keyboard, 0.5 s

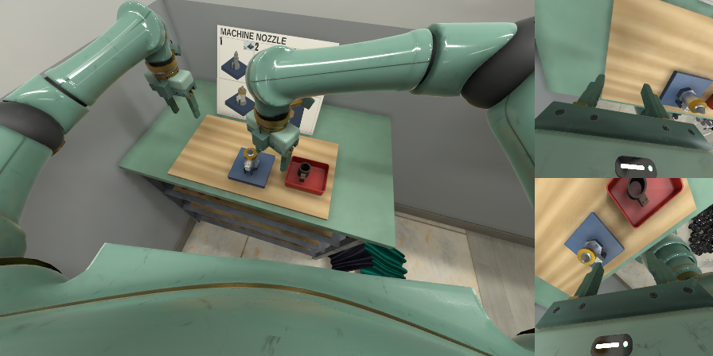R 10 375 272, 1 100 0, 73 0 -69, 75. L -254 382 453, 0 100 0, 96 0 -29, 64. Base. Camera 547, 0 87 49, 100 0 0

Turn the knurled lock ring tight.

R> d4 s4
